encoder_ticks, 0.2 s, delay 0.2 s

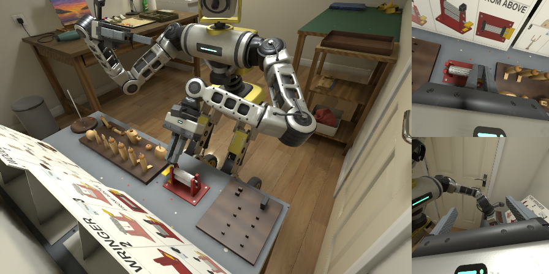R joints 50 23 -3 111 -62 87 -43, 360 -86 377, -16 98 -7, 91 17 37, 110. L joints 64 41 -66 123 -143 94 71, 488 143 111, 66 2 -75, 4 -100 0, 13. Torso joints 279. Camera 779 510 558, -60 -49 -64, -61 79 -3
2622,2306,2018,3313,1339,3035,1554,110,2778,2517,1296,3449,418,3119,2856,13,279

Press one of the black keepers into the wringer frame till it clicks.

2622,2306,2018,3313,1339,3035,1554,110,2766,2520,1290,3447,406,3106,2857,0,279
